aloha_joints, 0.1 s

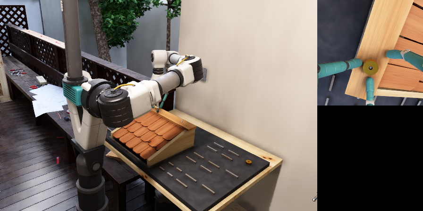R joints 101 -1 -100 67 -76 85 77, 515 175 168, 0 0 -100, -98 18 0, 47, tips 0 -24 200, 40 16 203, -20 11 200. Torso joints 407. Base. Camera -374 -882 764, 60 70 -39, 77 -64 3
[1.769, -0.014, -1.749, 1.171, -1.330, 1.480, 1.341, 0.27, 0.000, -0.024, 0.200, 0.040, 0.016, 0.203, -0.020, 0.011, 0.200, 0.407, 0.000, 0.000, 0.000]

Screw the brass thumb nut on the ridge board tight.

[1.761, -0.013, -1.741, 1.172, -1.344, 1.485, 1.159, 0.25, 0.000, -0.024, 0.200, 0.031, 0.014, 0.202, -0.020, 0.012, 0.200, 0.407, 0.000, 0.000, 0.000]
